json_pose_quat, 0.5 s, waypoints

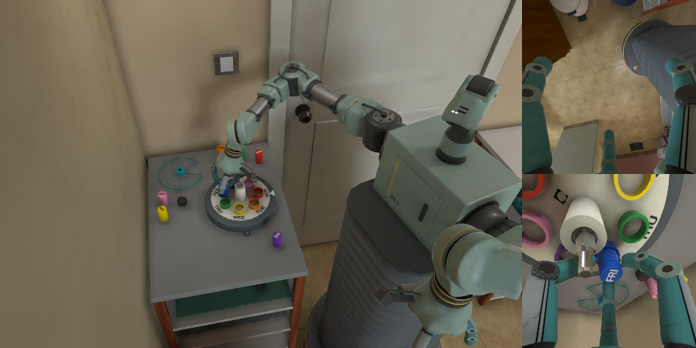R 440 -471 904, 24 -9 -97, 97 -2 25, 39, tips 0 -27 146, 24 13 146, -24 13 146. L 337 301 1220, 0 0 -100, 0 -100 0, 142, tips 0 82 147, 71 -41 147, -71 -41 147. Base. Camera 725 472 1930, -29 -64 -71, -91 41 0
{"right": {"position": [0.440, -0.471, 0.904], "rotation": [0.120, 0.712, 0.690, 0.055], "gripper": 0.039, "thumb": [0.000, -0.027, 0.146], "index": [0.024, 0.013, 0.146], "middle": [-0.024, 0.013, 0.146]}, "left": {"position": [0.337, 0.301, 1.220], "rotation": [0.000, 1.000, 0.001, -0.001], "gripper": 0.142, "thumb": [0.000, 0.082, 0.147], "index": [0.071, -0.041, 0.147], "middle": [-0.071, -0.041, 0.147]}, "base": [0.000, 0.000, 0.000]}

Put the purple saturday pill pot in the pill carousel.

{"right": {"position": [0.435, -0.456, 0.977], "rotation": [0.076, 0.678, 0.726, 0.085], "gripper": 0.048, "thumb": [0.000, -0.032, 0.146], "index": [0.028, 0.016, 0.146], "middle": [-0.028, 0.016, 0.146]}}
